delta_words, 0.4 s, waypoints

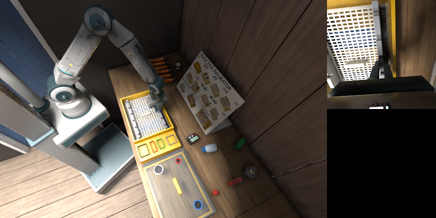R -33 815 539, 1 100 1, 93 -1 37, 11. Base. Camera 881, 0 83 55, 100 0 0

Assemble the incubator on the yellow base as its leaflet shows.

R down 2 away 1 tipnear 1 close 11 B500500500
